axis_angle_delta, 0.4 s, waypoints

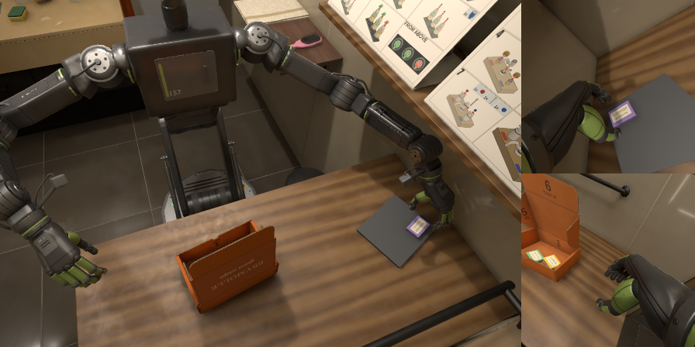R 514 -314 993, 4 36 -93, 95 26 14, 50, tips 15 14 124, 21 79 125, 4 79 125, -12 80 122, -27 81 109. L 599 573 894, 0 -1 -100, -91 -41 1, 60, tips 15 -9 125, 23 -84 125, 7 -84 125, -10 -40 66, -21 -39 60. Base. Camera 895 -55 1734, -56 20 -81, 30 95 3

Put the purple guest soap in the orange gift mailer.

right position: 0.0 0.0 0.0; rotation: -0.02 0.99 -0.11 0.1; gripper: 5.0; thumb: 0.0 0.0 0.0; index: 0.1 0.0 0.0; middle: 0.0 0.1 0.0; ring: 0.0 0.0 0.0; little: 0.0 0.0 0.0
left position: 0.8 0.0 -5.3; thumb: 0.1 0.0 -0.1; index: 0.0 0.0 0.0; middle: 0.0 0.0 0.0; ring: 0.0 0.0 0.0; little: 0.0 0.0 0.0
base: 0.0 0.0 0.0
